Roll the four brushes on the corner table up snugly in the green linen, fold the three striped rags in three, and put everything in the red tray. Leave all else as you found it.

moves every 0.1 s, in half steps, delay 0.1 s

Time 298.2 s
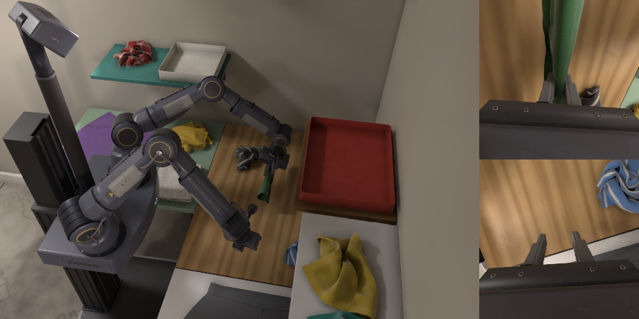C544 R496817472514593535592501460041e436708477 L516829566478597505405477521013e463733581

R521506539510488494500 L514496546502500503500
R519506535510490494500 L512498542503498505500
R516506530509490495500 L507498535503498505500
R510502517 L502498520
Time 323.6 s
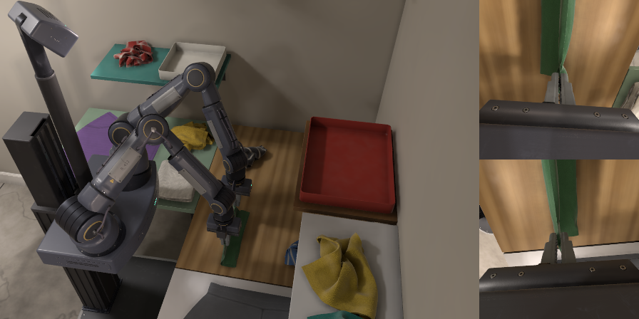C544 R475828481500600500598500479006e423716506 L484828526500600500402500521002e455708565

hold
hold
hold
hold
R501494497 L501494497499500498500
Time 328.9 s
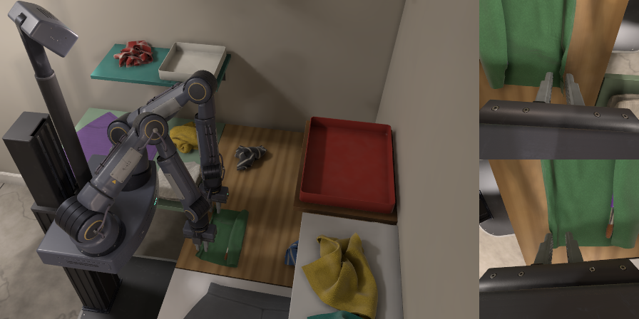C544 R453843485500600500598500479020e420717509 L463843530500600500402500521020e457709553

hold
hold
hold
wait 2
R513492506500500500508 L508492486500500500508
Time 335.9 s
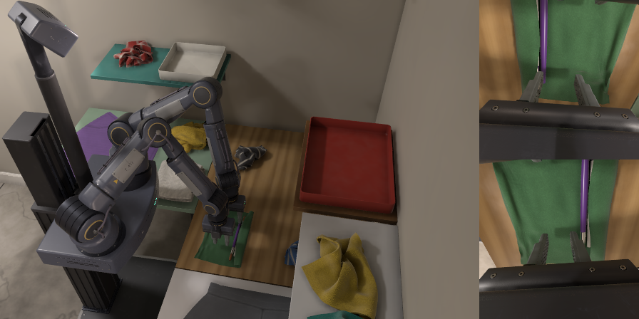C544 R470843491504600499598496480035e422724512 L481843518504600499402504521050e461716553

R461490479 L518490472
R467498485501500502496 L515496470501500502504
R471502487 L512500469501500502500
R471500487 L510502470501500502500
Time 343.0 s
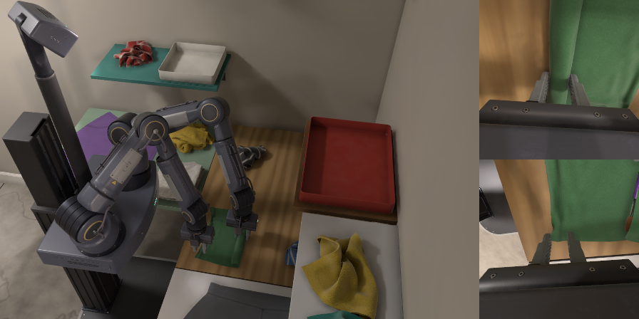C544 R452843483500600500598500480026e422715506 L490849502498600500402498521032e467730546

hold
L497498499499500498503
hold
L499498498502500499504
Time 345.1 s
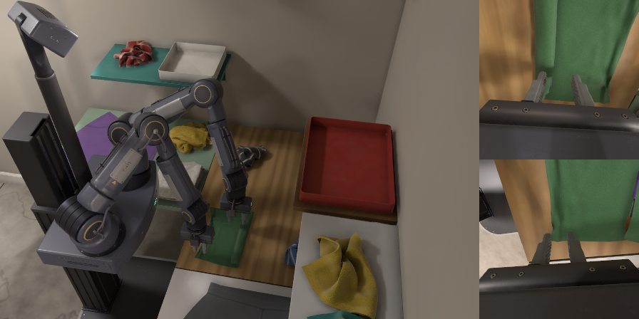C544 R452843483500600500598500480026e422715506 L485838512500600500402500521041e461717554

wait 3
L500500500
hold
L500498500
hold
L499498498
L495500503500500500495
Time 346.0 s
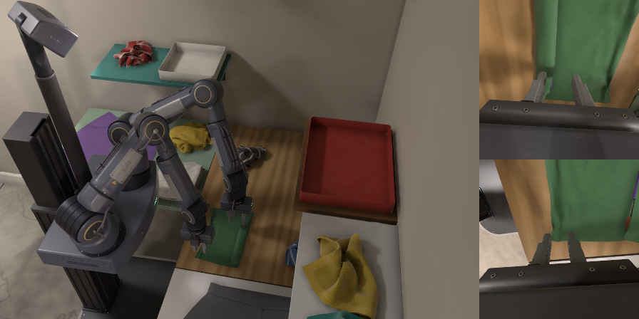C544 R452843483500600500598500480026e422715506 L485838513500600500402500521041e461717554

L475500524
L454502547500500500489
L440504560
L439506558500500500487
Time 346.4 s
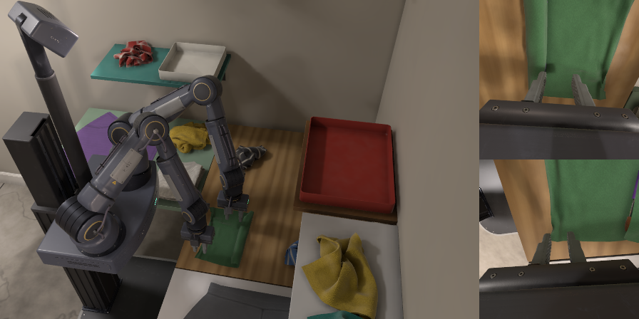C544 R452843483500600500598500480026e422715506 L480838518500600500402500521041e460715557

L444506546e488484512
L451508532e493490504
L457510526
L461512521500500500496
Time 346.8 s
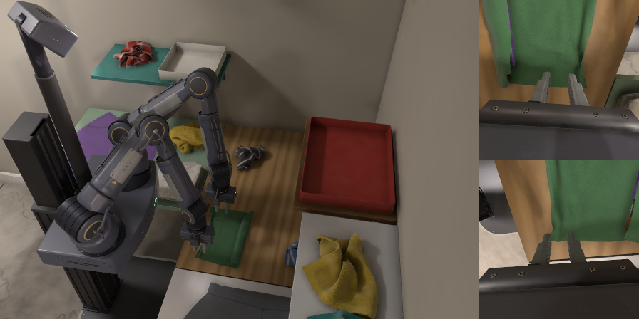C544 R452843483500600500598500480026e422715506 L469840528500600500402500521028e457711559

L465512519
L472508515
L484504508
hold
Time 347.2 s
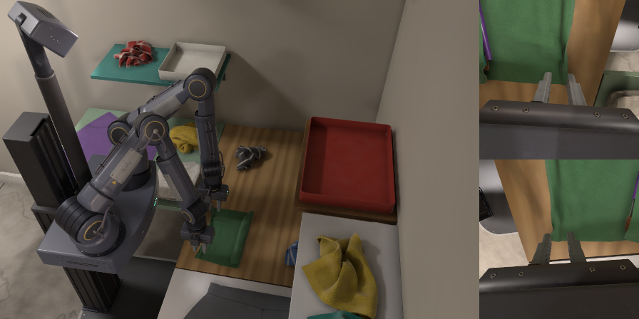C544 R452843483500600500598500480026e422715506 L462843532500600500402500521024e457709555

hold
hold
R499504514499500498500 L496504486501500497500
R500508528500500496497 L493508474500500496500
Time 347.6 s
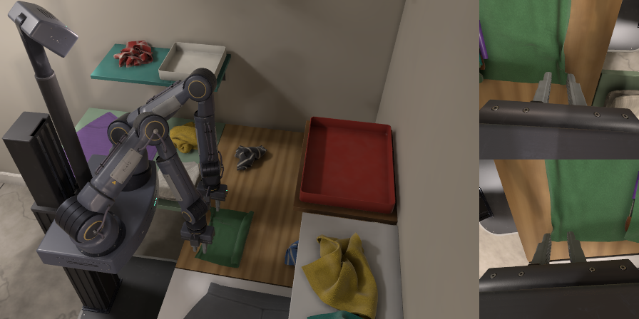C544 R452843483500600500598500480026e422715506 L461843532500600500402500521024e457709555

R500510535500500496500 L491508466500500496500
R501510532500500496500 L492510467500500496500
R501516521 L495516480
R499520505 L498520492
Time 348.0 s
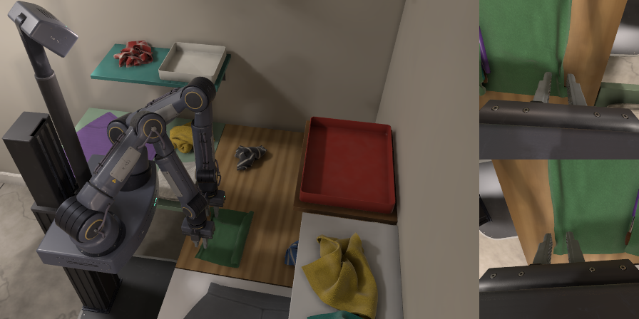C544 R452845490503600499598497480023e419718511 L460846526503600499402503521024e456710542

R500518500 L499516498
R500510500 L497510499
R497506499 L498506501
R496504498 L497504499
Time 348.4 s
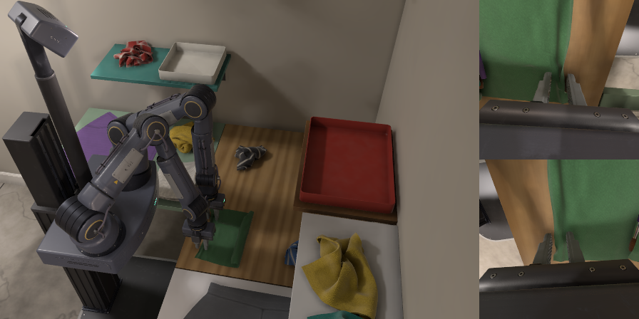C544 R452849491503600499598497480023e420720511 L460849525503600499402503521024e456712535

L497502499
R499502498
hold
hold
R497502499499500498496 L497502499500500500496
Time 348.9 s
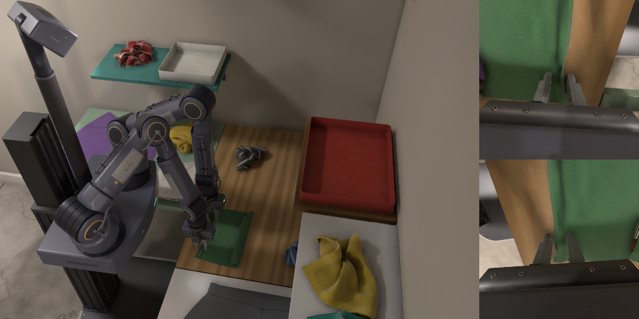C544 R452849491503600499598497480023e421721511 L460849525503600499402503521024e456712534

hold
R497502499500500500500
hold
L500502500500500500496
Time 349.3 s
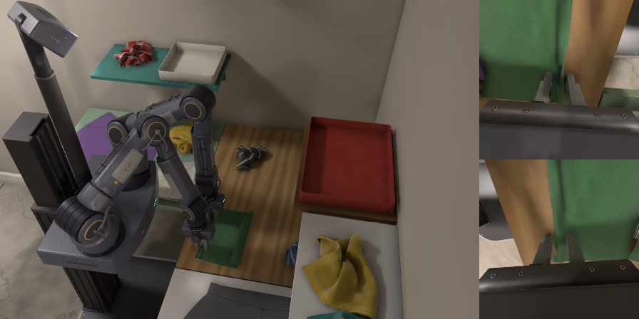C544 R452849491503600499598497480019e421720511 L460849525503600499402503521020e456712534

R499502498500500500496
L497502499500500500496
R497502499500500500496
L497502499500500500497
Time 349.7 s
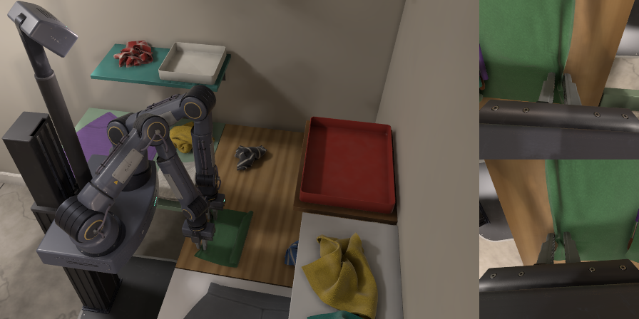C544 R452849491504600499598496480011e421720511 L460849525503600499402503521013e456712534

R496502498500500500497
L497502499500500500497
R496502500501500502497
L496502500500500500497
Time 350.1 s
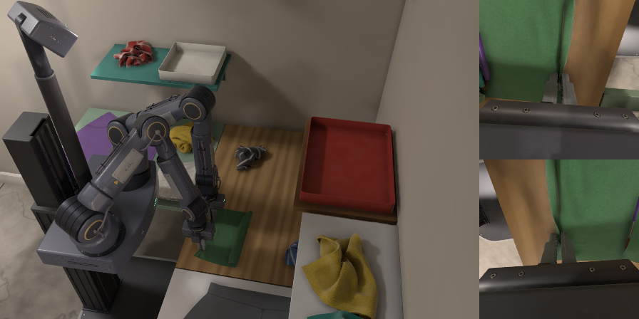C544 R452849491504600499598496480002e421720511 L460849525504600499402504521005e456712533

R497502499
R497502499500500500500
hold
hold
L497504499500500500506
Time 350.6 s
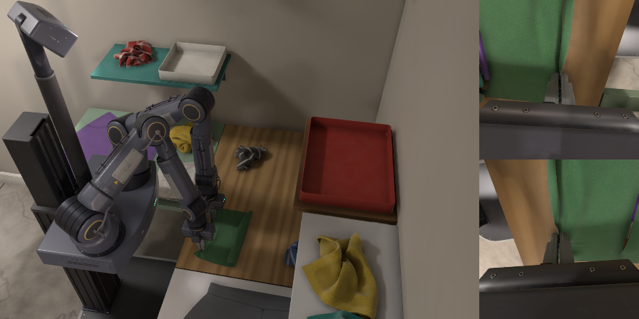C544 R452849491504600499598496479002e421720511 L460849525504600499402504521002e455712532

R499502498
L500504500
R501502497 L502504499
R503502498 L503502498
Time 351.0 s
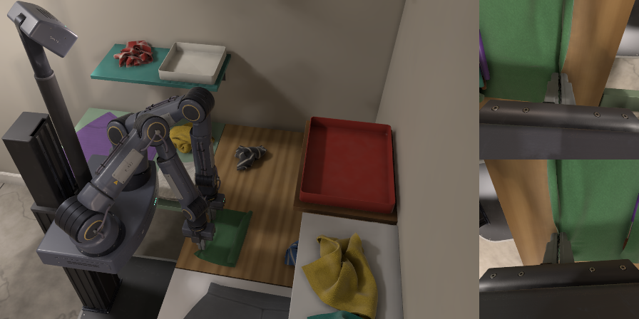C544 R452849491504600500598496479002e421720511 L460849525504600499402504521002e455712531

R503502498
R503502498 L504504500
R503502498 L504504500
R503502498 L506504499
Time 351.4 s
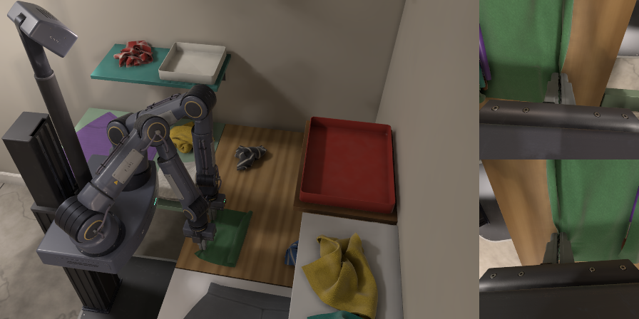C544 R453849491503600500598497480002e421721511 L461849525504600499402504521002e457713535

R503502498 L506504499
R503502498 L506504499
R503502498
hold
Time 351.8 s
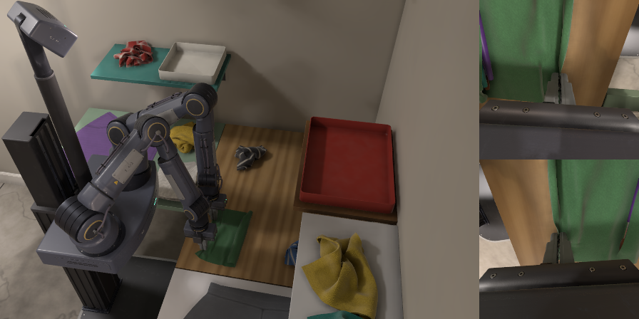C544 R454849490503600499598497480002e421721511 L462849525503600499402504521002e458713538

hold
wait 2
R499494498 L500494500
R497486499 L499486498
R497476499 L496476500
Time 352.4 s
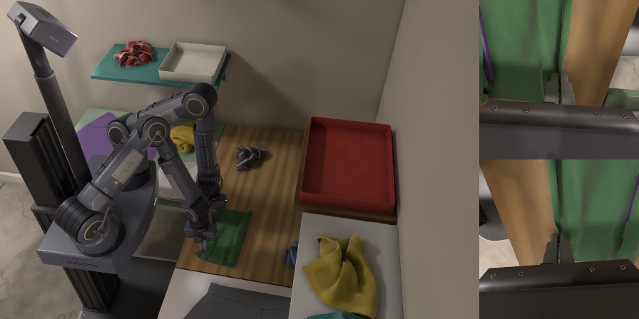C544 R454849490503600499598497480002e421721511 L462849525504600499402504521002e458713539

R497470499 L495470499
R501466497 L500466500
R505462497 L503462498
R510460497 L510460497
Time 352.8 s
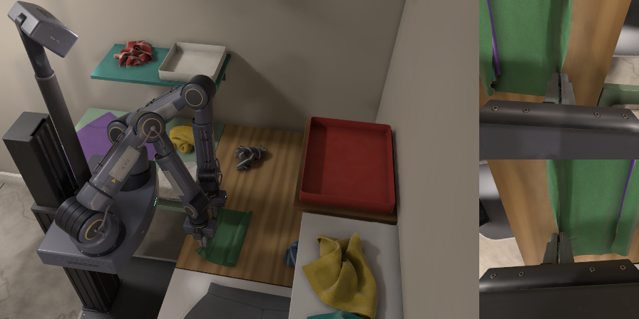C544 R454843490504600499598496479002e418717511 L462843525504600499402504521002e456708546

R516456495 L516458495
R520460495 L520460495501500502500
R523462495 L522462494
R525466494499500503500 L524464493
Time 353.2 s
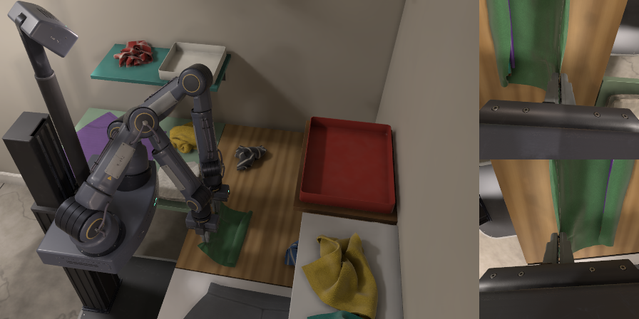C544 R458834490504600500598496480002e414713511 L465834524503600499402503521002e453704556

R528466492 L528466492
R530470491 L530472491501500502500
R532474490501500502500 L532474490
R534480491 L534478491501500502500
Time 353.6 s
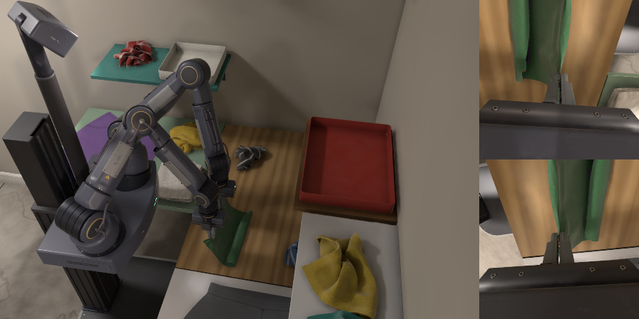C544 R464827488502600499598498480002e413711511 L471827523502600499402502521002e451703562

R536482490502500503500 L537482492500500504500
R536486490500500504500 L537486492500500504500
R538488489500500504500 L538488489502500503500
R539490491500500504500 L538490489502500503500
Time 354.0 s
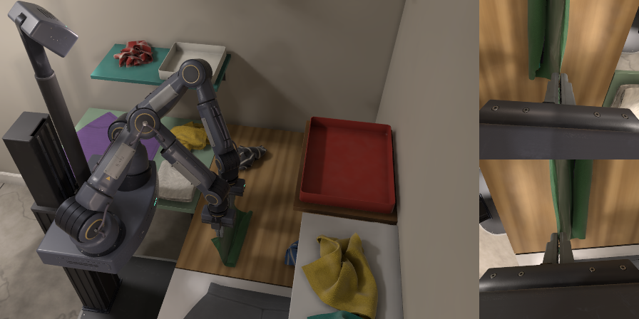C544 R472823487499600500598501480002e417713508 L479823521499600500402499521002e452705564

R539494491502500503500 L538492489500500504500
R539498491503500505500 L539498491501500506500
R538502489502500508500 L539504491502500508500
R539508491501500509500 L540508490502500508500
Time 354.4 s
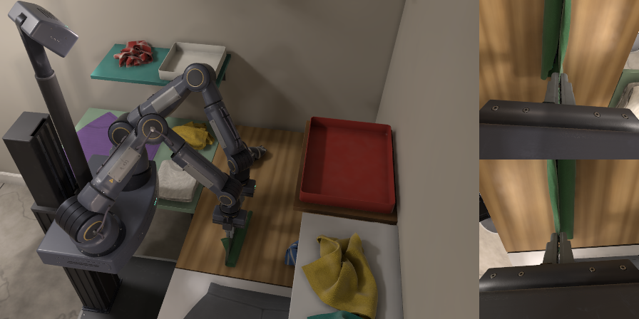C544 R481822485496600501598504480002e424716505 L488822520495600501402495521002e456709564

R537512492502500508500 L539510491502500508500
R534512491502500508500 L534512491502500508500
R533512492503500510500 L533514492502500508500
R531514493502500508500 L530514491502500508500
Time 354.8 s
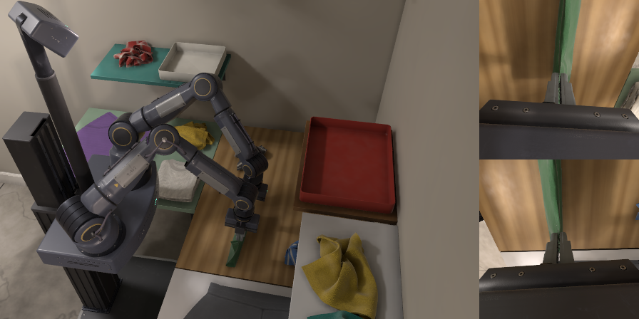C544 R489824483489599502597511480002e432723501 L497824518489599503403488521002e461717561

R528518492502500508500 L528516492501500509500
R524522493502500508500 L525520492501500509500
R522524494502500508500 L522524494502500508500
R520524495502500508500 L519524496502500508500
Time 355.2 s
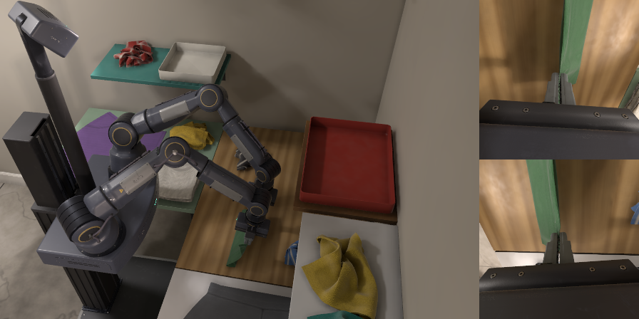C544 R496828482482598504596518480002e440731496 L503828516482598503404481520002e465726557

R516524495503500510500 L517524497502500508500
R511526495502502508500 L514526496501500506500
R510528497501500506500 L510528497501500506500
R508526498501500506500 L508526498501500506500
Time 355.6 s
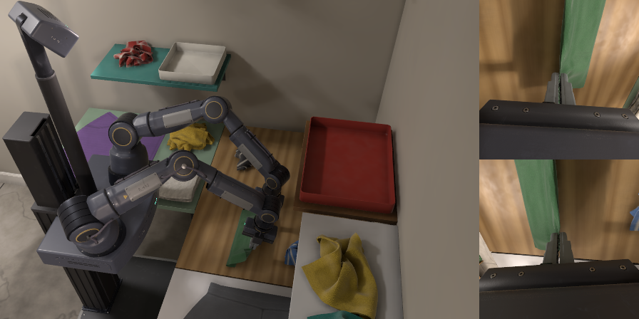C544 R500834481476597505595525480002e446740490 L507834515476597505405475520002e469736553

R505528497501500506500 L505526497501500506500
R505528497500500504500 L503526498503500505500
R502526499500500504500 L502526499503500505500
R500522500502500503500 L499524498
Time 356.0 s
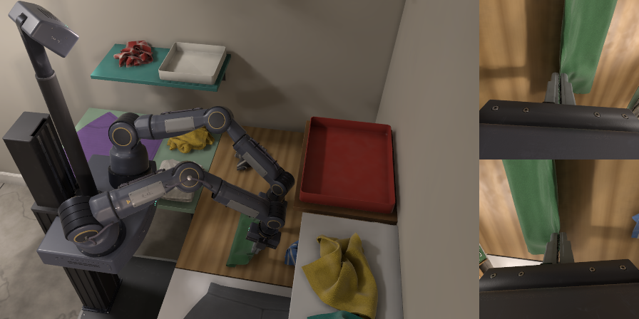C544 R501840480471596506594529480002e449748486 L509840515471596506407470520002e470744550

R497520499 L497520499
R496518500 L498516501
R496514500 L498514501
L497508499
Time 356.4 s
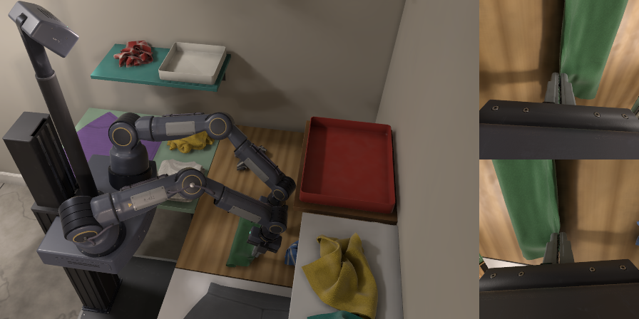C544 R502845480470595507593531481002e450752484 L509845515470595507407469520002e471748548

R499502498 L497502499
hold
hold
hold
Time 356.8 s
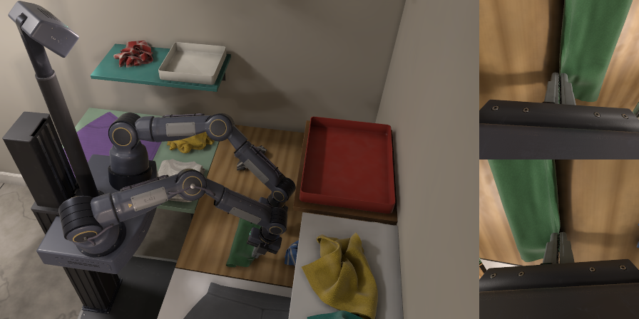C544 R502846480470595507593531481002e450753484 L509846515470595507407469520002e471749548

R499498498499500498500 L499498498499500498500
R499500498 L502500499
R502502499498500497500 L502502499499500498500
R502502499 L502502499498500497500
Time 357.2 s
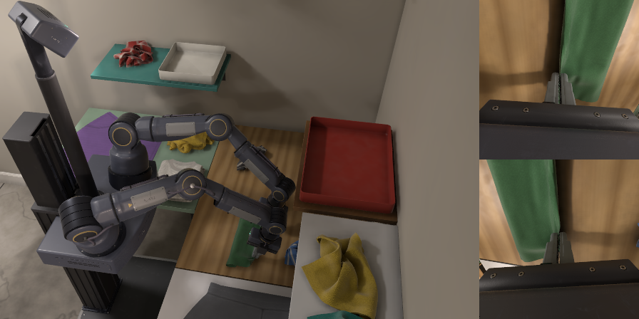C544 R502846480471595506593530480002e450753484 L510847515471595506407470520002e471749548

R502500499501500497500 L502502499500500496500
R502500499501500497500
R499500498 L499500498
R497500499 L499498498499500498500
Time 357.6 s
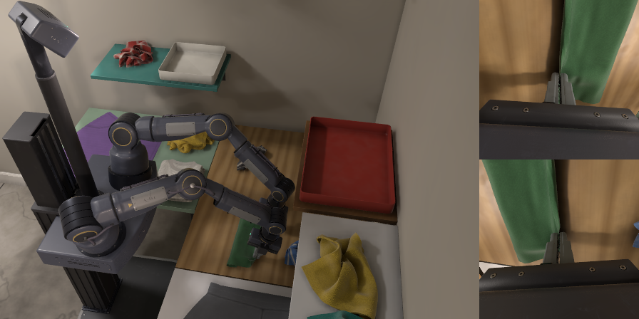C544 R503847480473596506594528480002e450753485 L510847515473596506406472520002e471749548

hold
hold
hold
R501498497499500498507 L500498500500500500510
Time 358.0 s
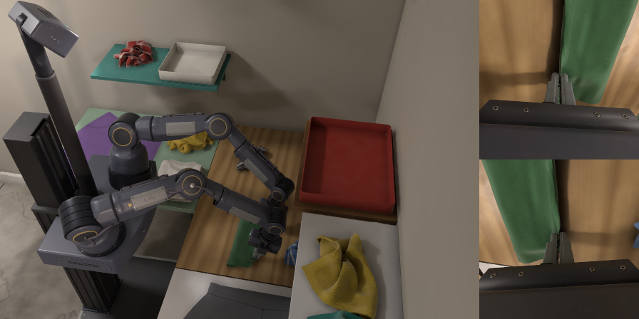C544 R503847480473596506594528480002e450753485 L510847515473596505406473520002e471748549

R503496498501500497513 L502496499501500497513
R503496498501500497500 L503496498
R502496499498500497516 L503496498501500497514
R502494499498500497500 L502494499500500496500
